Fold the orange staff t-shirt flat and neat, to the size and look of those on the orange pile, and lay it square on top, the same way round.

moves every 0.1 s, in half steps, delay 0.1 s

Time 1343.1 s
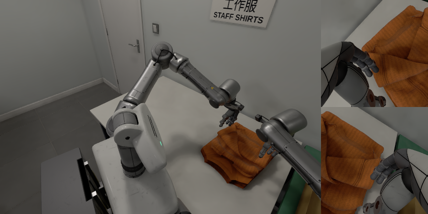C539 R614654355476596486582528551054t513516634i525586635m506586635r488586631e613615261 L585654400476596485419472449054t513484634i525414636m506414635r488413631e500571434

R468514491508498486500 L474516478508498486500
R468516489510498486500 L472518476508496486500t500501500
R468518491510498486500 L472520476510496486500e500500500
R470520493509498484500 L474522478511496484500e506502499
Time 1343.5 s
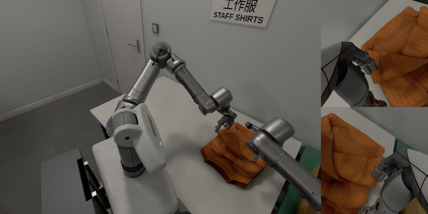C539 R609657353486599492583516553064t512511634i525591635m506591635r488592631e613617257 L581658396485598490418483446065t512490634i525409636m506409635r488408631e498570435

R475522494509498484500 L476524478509498484500
R475524496510498486500 L479528481508498486500
R477528498508498488500 L483528483506498489500
R479530497507498491500 L485530482507498491500
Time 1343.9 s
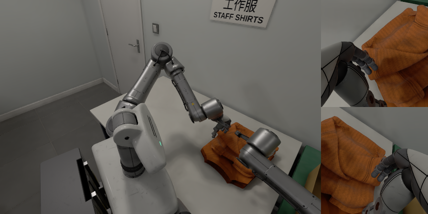C539 R604662352497600498583504555065t512511634i525591635m506591635r488592631e613622255 L577663392496600497418495444065t512490634i525409636m506409635r488408631e499572435

R480532499505498493500 L487534484507498491500
R482532499505498493500 L487534486507500491500
R484532501505498491500 L490534488505500491500
R488530500507500491500e500526500 L492532489505498493500e528526497
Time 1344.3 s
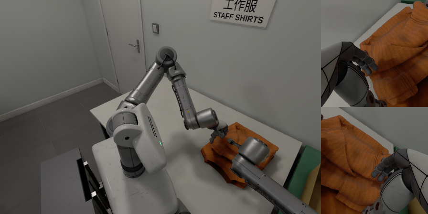C539 R601669352503600502583497556065t512511634i525591635m506591635r488592631e613628254 L575670389503600502418504443065t512490634i525409636m506409635r488408631e504577436

R490530500505500493500 L495530493505498493500e528524495
R494526499 L495528495e522522496
R496524501 L495526497
R496524501 L498524498
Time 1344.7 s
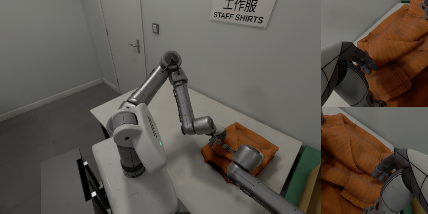C539 R600675352507600505582492556065t512511634i525591635m506591635r488592631e612633254 L574677387507600505419508442065t512490634i525409636m506409635r488408631e509581435

R496520501 L498522498
R498518498 L498520500
R498518498 L498516500
R498516500 L498514498
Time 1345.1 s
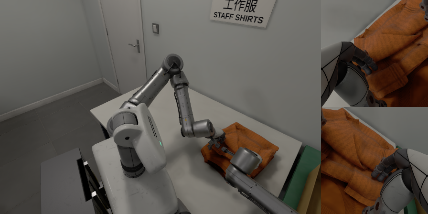C539 R599680352507600505582492556065t512511634i525591635m506591635r488592631e612636254 L574681387506600505419508442065t512490634i525409636m506409635r488408631e511586435

R498514500 L498514498
R498512500 L498512500
R498510498 L498510500
hold
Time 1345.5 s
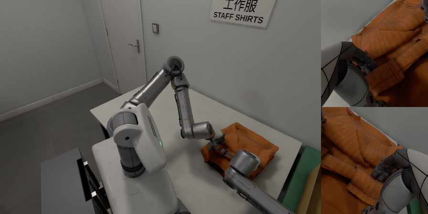C539 R599683353506600505582492556065t512511634i525591635m506591635r488592631e612639254 L574684387506600505419508442065t512490634i525409636m506409635r488408631e512588436

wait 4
Rt500502500i500499500m500499500r500499500 Lt500498500i500501500m500501500r501501500
R498498500t501506500i500495500m500496500r500495500 Lt501495500i500504500m500504500r501505500
Rm500495500 Lt501495500i500505500m500505500
Ri500495500m500495500r500495500 L500498500t501495500i500505500m500505500r500505500
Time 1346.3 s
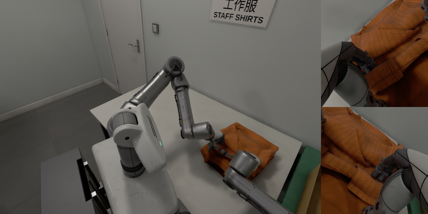C539 R599683352507600505582492556062t512512634i525590635m506590635r488590631e612640254 L574685387506600505419508442062t512488634i525410636m506410635r489409631e513589436

Rt501504500i500495500m500495500r500495500 Lt501496500i500505500m500505500r500505500
R498498502i500495500m500495500r500495500 Lt501496500i500505500m500505500r500505500
Rt501504500i500495500m500495500r500495500 L498498500t501496500i500505500m500505500r500505500
Rt501504500i500495500m500495500r500495500 Li500506500m500505500r500505500
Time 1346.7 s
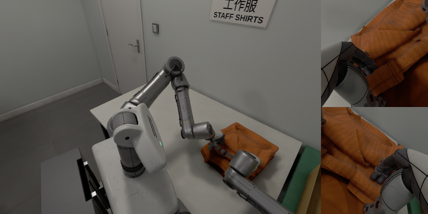C539 R599683353507600505582492556049t513518634i524583635m506584635r488584631e612640254 L575685387506600505419508442050t513483634i525416636m506416635r489416631e513589436

Rt501504500i500495500m500495500r500495500 L500498502t501497500i500506500m500505500r500505500
R500498500t501504500i500495500m500495500r500495500 L500498502498500502500t501497500i500506500m500505500r500505500
R500498500498500500500t501504500i500495500m500495500r500495500 Lt501496500i500506500m500505500r500505500
Rt501504500i500495500m500495500r500495500 Li500506500m500505500r500505500
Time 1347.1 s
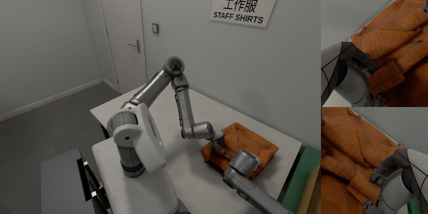C539 R600683353507600505582492556039t514522634i524577635m506578635r488578631e612639254 L575685388506600504419507442040t514479634i525423636m506422635r489422631e512589436

R498498500t501504500i500495500m500495500r500495500 Lt501496501i500506500m500505500r500505500
Rt501504500i500495500m500495500r500495500 L498498500i500507500m500505500r500505500
R500500500500500502500t501504500i500495500m500495500r500494500 L500498500t501496500i500507499m500506499r500505500
Rt501504500i500495500m500495500r500494500 Lt501494500i500507500m500506500r500505500
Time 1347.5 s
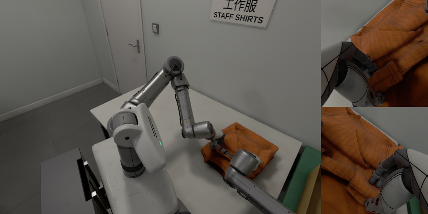C539 R600683353506600504582492556029t515527634i524571635m506572635r489573632e612639255 L575684388505600504419507442030t514475635i525429636m506427636r489428631e512589436

R500498500t501504500i500495500m500495500r500494500 Lt501494500i500507500m500505500r500505500
R498498500498500500500t501504500i500495500m500495500r500494500 L498498500t501495500m500505500r500505500
Rt501504500i500495500m500495500r500494499 Lt501495500i499508499m500506500r500505500
R498498500t501504500i500495500m500495500r500493499 L500498500498500502500t501495500i499508499m500506500r500506500
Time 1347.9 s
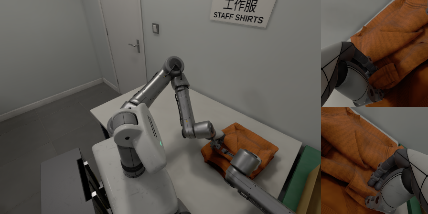C539 R600683353505600504582494556018t515531634i525566636m506566636r489566632e612639255 L575684388505600504419507442018t515469635i525436636m506433636r489434632e512589436

Rt501505500i500494500m500494500r500493499 Lt501495500i500507499m500506499r500506500
R498498500t501505500i500494500m500494500 L498498500t501494500i500507499m500507499r499506500
Rt501505500i500494499m500494499r500495500 Lt501494500i500507499r499506500
R498498500t501506500i500493499m500493499r500495500 L498498500t501493500m500506500r500506500
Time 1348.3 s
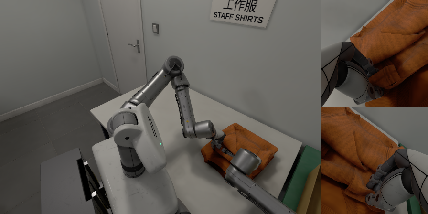C539 R600683353505600503582494556009t516536635i525560636m506561636r489560631e612639255 L576684388504600503419505442008t516465635i526443636m506439636r489441632e512588436

Rt501506500i500493499m500493499r500495500 Lm500506499r500506499
Rt501508500r500494499 Lt501496499i499503499m500507499
Rt501511497i498494498m500496498 Lt501494499i498504499m500505499
Rt503528490i496485494m499491496 Lt503478493i496512496m500506497
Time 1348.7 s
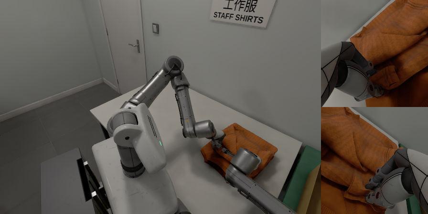C539 R600683353505600503582494556003t516536636i526556636m507556637r488555632e612639255 L576684388504600503419505442004t516464636i526444636m507443637r488447632e512588436

Rt506542480i493477489m499486493 Lt505463485i494520491m499510494
Rt506545476i493474487m499484492r500499500 Lt507453476i493525487m499513492
R498500500t506545476 Lt506454476
Rt506545476 Lt506455476
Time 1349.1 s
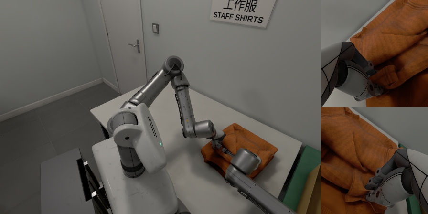C539 R600683353505600503582494556000t517539635i526554636m508556637r488552631e612639255 L576684388504600503419505442001t516462635i526445636m507443636r488447632e512588436

Rt506544477 Lt506455477
Rt506544477m503486492 Lt506456477
Rt506544477 Lt506456477
Rt506544477 Lt506456477
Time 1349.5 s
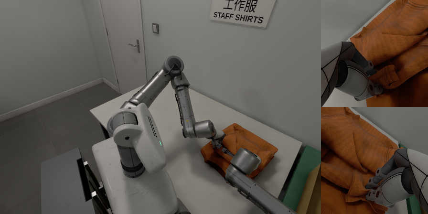C539 R600683353505600503582494556000t517539635i526555636m503554636r488551631e612639255 L576684388504600503419505442001t517461635i526445636m509443637r488447632e512588436

Rt506544477 Lt506456477
Rt506544477 Lt506456477
R498496500498500502500t506544477 L498496500t506456477
R498492500t506544477 L498492500498500502500t506456477
R498488498498500502500t506544477 L498488500t506456477
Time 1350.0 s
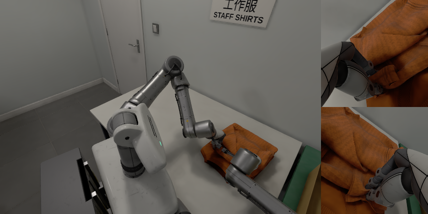C539 R600683353505600503582494556000t517540635i526555636m505555636r488551631e612639255 L576684388504600503419505442001t517461635i526445636m509443637r488447632e512588436

R498486498499500504500t506544477 L498486500498500502500t506456477e493484497
R500484500497500505500t506544477 L498484500498500502500t506456477
R500482500497500505500t506544477 L498482500496500503500t506456477
R500480500497500505500t506544477 L498480502496500503500t506456477
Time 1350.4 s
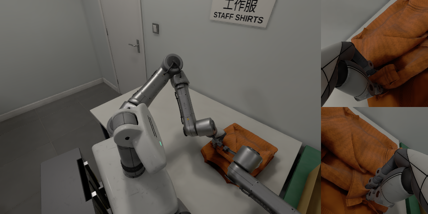C539 R600681353502600502582497556000t517540635i526555636m505555636r488551631e612636255 L576682388503600502419503442001t517461635i526445636m509443637r488447632e510585436

R500480500497500505500t506544477 L500480502497500505500t506456477
R500478500497500505500t506544477 L500480502497500507500t506456477
R500478500497500505500t506544477 L500480502495500507500t506456477
R500480500495500507500t506544477 L500480502495500505500t506456477
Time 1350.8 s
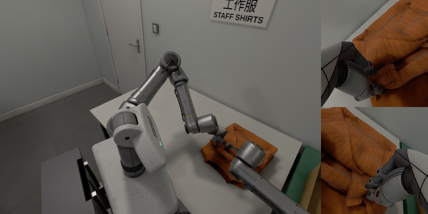C539 R601677353499600499582502557000t517540635i526555636m505555636r488551631e613633255 L576678389499600499418499442001t517461635i526445636m509443637r488447632e508582436

R500480500t506544477 L500480502497500505500t506456477
R502482502497500505500t506544477e501480504 L498482502497500505500t506456477
R502484500497500505500t506544477 L500484500497500505500t506456477
R500486500497500505500t506544477 L500486500497500505500t506456477
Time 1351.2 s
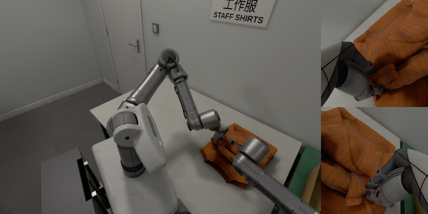C539 R601673353495600497582506556000t517540635i526555636m505555636r488551631e613629256 L576674389495600496419494442001t517461635i526445636m509443636r488447632e506579435

R498490500t506544477 L498492500t506456477m497514492
Rt506544477 L498492502t506456477
R498496500t506544477 Lt506456477e495500495
Rt506544477 Lt506456477
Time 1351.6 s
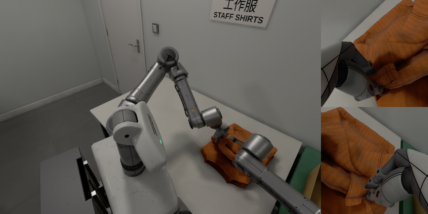C539 R601672353493600495582509556000t517540635i526555636m505555636r488551631e613627256 L576673389493600495419492442001t517461635i526445636m508443636r488447632e505577435

Rt506544477 Lt506456477
Rt506544477 Lt506456477
Rt506544477 Lt506456477
Rt506544477 Lt506456477
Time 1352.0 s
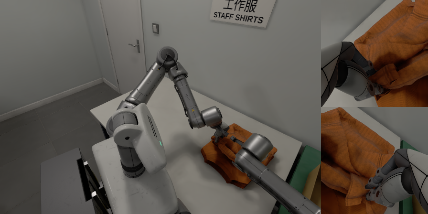C539 R601671353493600495582509556000t517540635i526555636m505555636r488551631e613627256 L576672389493600495419492442001t517461635i526445636m508443636r488447632e505577435

Rt506544477 Lt506456477
Rt506544477 Lt506456477
Rt506544477 L498498498t506456477
Rt506544477 Lt506456477
Rt506544477 Lt506456477
Rt506544477 Lt506456477
Rt506544477 Lt506456477
Rt506544477 Lt506456477
Rt506544477 Lt506456477
Rt506544477 Lt506456477
Rt506544477 Lt506456477
Rt506544477 Lt506456477
Rt506544477 Lt506456477
Rt506544477 Lt506456477
Rt506544477 Lt506456477
Rt506544477 Lt506456477
Rt506544477 Lt506456477
Rt506544477 Lt506456477
Rt506544477 Lt506456477
Rt506544477 Lt506456477
Rt506544477 Lt506456477
Rt506544477 Lt506456477
Rt506544477 Lt506456477
Rt506544477 Lt506456477
Rt506544477 Lt506456477
Rt506544477 Lt506456477
Rt506544477 Lt506456477
Rt506544477 Lt506456477
Rt506544477 Lt506456477
Rt506544477 Lt506456477
Rt506544477 Lt506456477
Rt506544477 Lt506456477
Rt506544477 Lt506456477
Rt506544477 Lt506456477
Rt506544477 Lt506456477
Rt506544477 Lt506456477
Rt506544477 Lt506456477
Rt506544477 Lt506456477
Rt506544477 Lt506456477
Rt506544477 Lt506456477
Rt506544477 Lt506456477
R498498500498500502500t506544477 L498498500498500502500t506456477
R498498500497500505500t506544477 L498498500497500505500t506456477
R498498500493500509500t506544477 L498498498493500507500t506456477
R498498498492500512500t506544477 L496498499492500512500t506456477
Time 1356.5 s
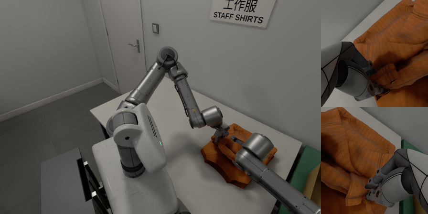C539 R601672353491599494582511556000t517540635i526555636m505555636r488551631e613627257 L576672389492599494419490442001t517461635i526445636m508443636r488447632e505576435

R498498498492500512500t506544477 L496498501492500514500t506456477
R498498498490500514500t506544477 L496498501490500514500t506456477
R496498501489500516500t506544477e502484512 L496500499488500514500t506456477
R496496501489500516500t506543477 L496500499489500516500t506456477
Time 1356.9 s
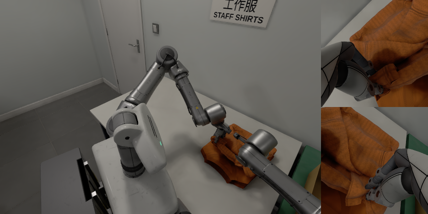C539 R601672353482598488581521555000t517540635i526555636m505555636r488551631e613626258 L576672389483598488420479443001t517461635i526445636m508443636r488447632e504576434

R496498499489500516500t506543477 L496498499489500518500t506455477
R498498498489500518500t506543477 L498496498489500518500t506455476e511498494
R498498498487500518500t506543477 L498500498487500518500t506455476
R498498498487500518500t506543477 L496500499487500518500t506455476
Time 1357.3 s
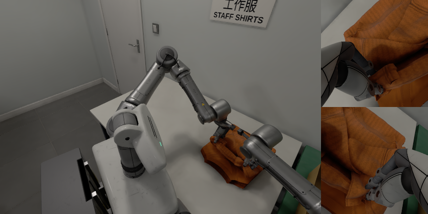C539 R600672352470593480577536553000t517540635i526555636m505554636r488551631e613623261 L575672388471594480424465445001t517461635i526445636m508443636r488447632e505576434

R496500501489500516500t506543477 L494502499489500516500t506455477
R498500500489500516500t506543477 L496500499489500516500t506455477
R498498498488500514500t506543477 L496500499489500516500t506455477
R498498498490500514500t506543477 L498500498490500514500t506455476
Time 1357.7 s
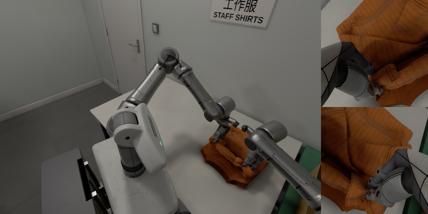C539 R600672352459587472572549549000t517541635i526555636m505554636r488551631e613622264 L574673388460587472429451449001t516461635i526445636m508443636r488447632e507577434

R496500499492500512500t506543477 L496500499492502512500t506455476
R496500499494500511500t506543477 L496500499492502512500t506455477
R496498499493500507500t506543477 L496498499493500509500t506455477e511508496
Rt506543477 Lt506455477
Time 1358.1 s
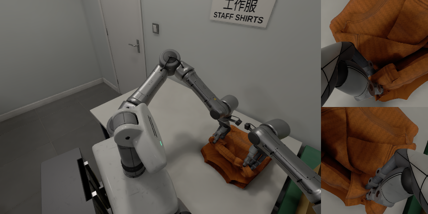C539 R599671352451581467567559546000t517541635i526555636m505554636r488551631e614622267 L573673387452581466434441453001t516461635i526445636m508443636r488447632e509580434

Rt506543477 L498498498t506455477
Rt506543477 Lt506455477
Rt506543477 Lt506455477
Rt506543477 Lt506455477
Rt506543477 Lt506455477
Rt506543477 Lt506455477
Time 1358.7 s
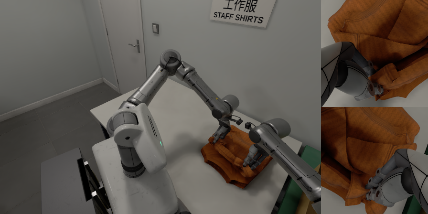C539 R599671352450580466566560545000t517541635i526555636m505554636r488551631e614622268 L573673387451580465435440454001t516461635i526445636m508443636r488447632e509580434

R498498500500500502500t506543477 Lt506455477
Rt506543477 Lt506455477
R498498498t505537481i494480490m501490494r500504501 Lt505461481i494520490m498510494r500498501
R495498497502500498500t500510495i499503499m502510499r500518503 L494496499t500488494i499497499m499491499r500486502
R493498497t495477500i500529501m501527500r500536502 Lt496521500i500470502m499469501r500467502
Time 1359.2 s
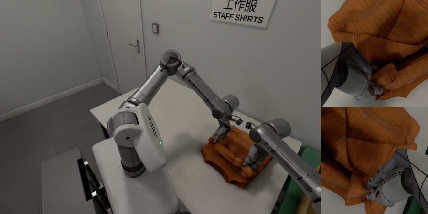C539 R599671352450579466565561545000t517541635i526555636m507555636r488553632e614622268 L573673387451580465435440454001t517461635i526445636m507442636r488445632e509580434

R493496497t494465499i500535500m499538500r500537499 L491494497t495533499i500465501m499466500r501464500
R493494497t494461499i499534498m499531499r500524498 L493494497t494538499i499470498m499472499r501476498
R493494495t497480499i499518498r500512498 L493494497t497519498i499483497
R493494495t499495499i499506499m500505499 L493496497t499505499i499493498m500496499r500494498
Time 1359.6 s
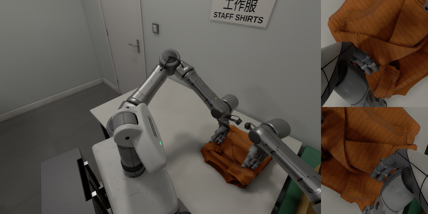C539 R598671351450580466566560545068t512508634i526592636m507593636r488592632e613622267 L572672387451580465435440454067t512492634i525410636m506407636r489409633e508579434

R493494497 L493494497
R493494497 L493494497
R493494497 L493494497r500499500
R493494497 L493494497502500500500
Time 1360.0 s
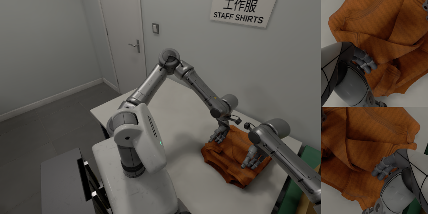C539 R597670350450580466566560545071t512507633i525595635m507595635r488595632e613621266 L571671386451580465435440454072t511493634i525405635m506405635r489405631e508579434

R493494497 L493494497
R493494497 L493494497
R493494497 L493494497
R491494497 L493494497
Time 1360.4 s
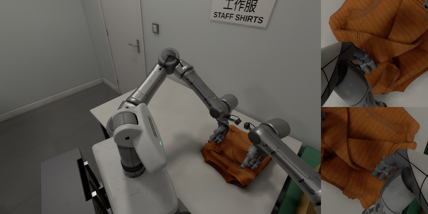C539 R596669350450580466566560545071t512507633i525595635m507595635r488595632e613621266 L570670386451580466435440453072t511493634i525405635m506405635r489405631e507578434

R491494497 L493494497
R493492497 L493494495
R493494497 L493494495
R493494497 L491496497
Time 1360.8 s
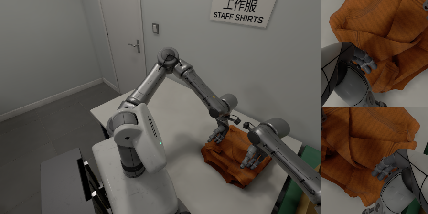C539 R595668349450580466566560545071t512507633i525595635m507595635r488595632e613620266 L569669385451580466435440453072t511493634i525405635m506405635r489405631e507577434

R493494497 L491496497
R493494497 L493494497
R493494495 L493494495
R493494495 L493494497
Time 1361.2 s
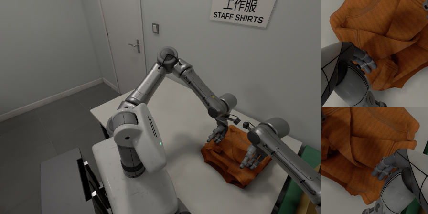C539 R594667349450580466566560545071t512507633i525595635m507595635r488595632e613620265 L568669384451580466435440453072t512493634i525405635m506405635r489405631e506576434

R493494497 L493494497
R493494497 L493494497
R493494497 L493494497
L493496497
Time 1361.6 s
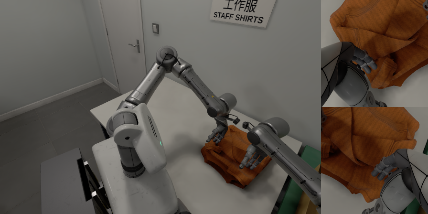C539 R593667348450580466566560545071t512507633i525595635m507595635r488595632e613619265 L567668384451580466435440453072t512493634i525405635m506405635r489405631e505576434

hold
R498498498
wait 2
R500492498 L498496498
R501488496502500498500 L497494496500498498500
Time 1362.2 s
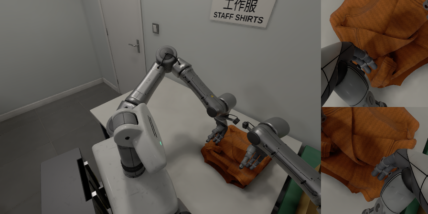C539 R593666348450580466566560545071t512507633i525595635m507595635r488595632e613619264 L567668384451580466435440453072t512493634i525405635m506405635r489405631e505575434

R505484495 L495494497500496498500
R506482497502500498500 L495494495502496498500
R508478499501500496500 L497494494502496498500
R510478500503502495500 L497494492502496498500
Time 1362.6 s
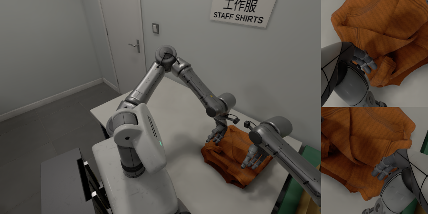C539 R594664347451581467567559546071t512507633i525595635m507595635r488595632e613617263 L567667383452581465435441452072t512493634i525405635m506405635r489405631e504575434

R512478500503502495500 L496494490500494498500
R514478502503500495500 L496494489500494498500
R518478501503500493500 L496496487502494498500
R519480503503502493500 L495498483504492497500
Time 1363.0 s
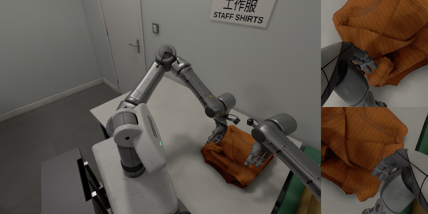C539 R597659348454583469569556547071t512507633i525595635m507595635r488595632e613615263 L567666381455581463436442449072t512493634i525405635m506405635r489405631e504573433

R521480505503502495500 L496498476503490495500
R521482506503500495500 L497498470503490495500
R523484506505500493500 L499500468504490497500e516488477
R524486508505502493500 L499502472502490498500e516488477
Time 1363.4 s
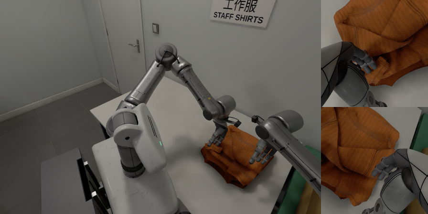C539 R602656349456585471571552547071t512507633i525595635m507595635r488595632e613613262 L566666376459583463438445444072t512493634i525405635m506405635r489405631e505571430

R528486509505502493500 L499502480501490496500e513492484
R529486513503502493500 L498504488503492495500e510498490
R529488515503502493500 L499506494
R533490517503502493500 L499510496
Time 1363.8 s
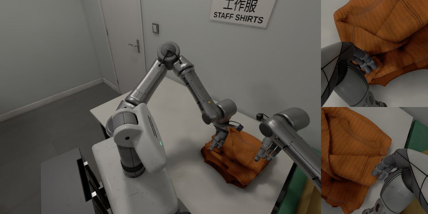C539 R608653351460588474574547548071t512507633i525595635m507595635r488595632e613612263 L567667372464585462441447439072t512493634i525405635m506405635r489405631e507569427

R534492519505502493500 L500514498
R534492521505502493500 L500516498502500498500
R534492521503502493500 L500518500
R532494521503502493500 L498518500502500498500
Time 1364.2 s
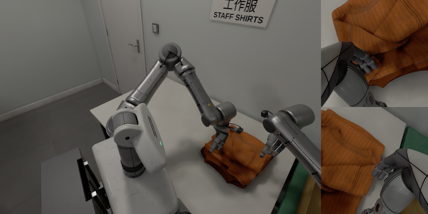C539 R616652355464590477576543548071t512507633i525595635m507595635r488595632e613613266 L567669371465586462441448438071t512493634i525405635m506405635r489405631e509570426

R530496519 L498520502
R525496518503500495500 L500518500
R525496516503500495500 L500516500502500498500
R520496513503502495500 L498514502
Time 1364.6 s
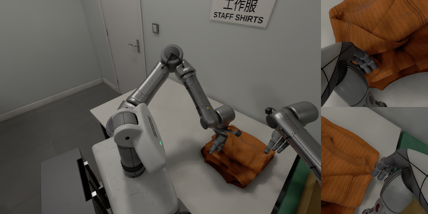C539 R623651359466592479578540548071t512507633i525595635m507595635r488595632e613613269 L568674372465586463440449438071t512493634i525405635m506405635r489405631e511572426

R512496508
L498502500
hold
hold
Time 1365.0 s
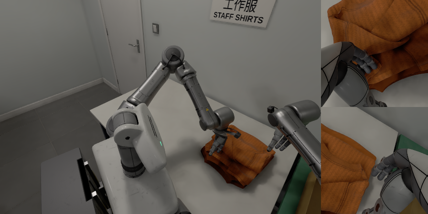C539 R626651361468593481579538548071t512507633i525595635m507595635r488595632e613613271 L568676372466587464440450437071t512493634i525405635m506405635r489405631e512573426

hold
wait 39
L493500497
L491500495
L489500496500502500500
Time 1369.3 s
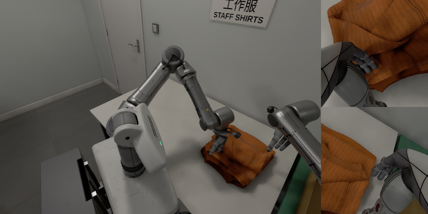C539 R626651361468593481579538548071t512507633i525595635m507595635r488595632e613613271 L568676372466587464440450437071t512493634i525405635m506405635r489405631e512573426

L489500494
L486500492
L486502492500502500500
L485502493
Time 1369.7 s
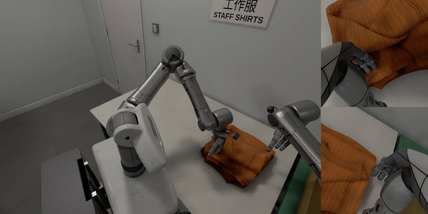C539 R626651361468593481579538548071t512507633i525595635m507595635r488595632e613613271 L566676370466587464440450438071t512493634i525405635m506405635r489405631e511573426

L484502491500502502500
L484502491
L484504491500504500500e503498495
L482504491
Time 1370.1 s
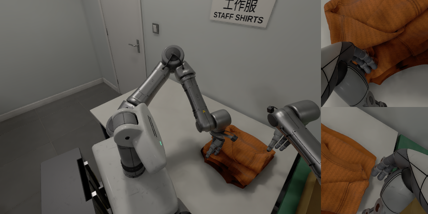C539 R626651361468593481579538548071t512507633i525595635m507595635r488595632e613613271 L563677369464587465439450439071t512493634i525405635m506405635r489405631e512572426

L482502491500504500500
L485502493500504500500
L486504492500504500500
L487504494500504500500
